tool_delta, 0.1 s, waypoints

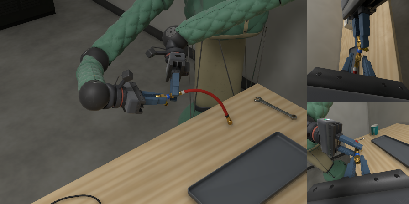R -12 675 915, 90 32 30, 32 -1 -95, 15. L 31 674 930, -6 47 -88, -14 87 48, 27. Camera 1663, -3 60 80, 100 5 0

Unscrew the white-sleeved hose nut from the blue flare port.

R501500500500500500485 L500501500541499516500
